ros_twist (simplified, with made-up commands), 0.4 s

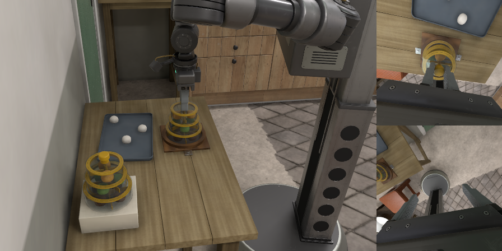R 352 -160 333, 0 0 -100, 0 -100 0, 110. L 434 230 123, 0 0 -100, 19 -98 0, 23. Base. Camera 348 1200 687, 6 -83 -55, -100 -9 2

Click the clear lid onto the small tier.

right_twist: {linear: {x: 0.000, y: 0.000, z: 0.000}, angular: {x: 0.00, y: 0.00, z: 0.00}}
right_gripper: {position: 0.110}
left_twist: {linear: {x: 0.001, y: -0.002, z: 0.000}, angular: {x: 0.00, y: 0.00, z: 0.00}}
left_gripper: {position: 0.036}
cmd_vel: {linear: {x: 0.000, y: 0.000}, angular: {z: 0.000}}
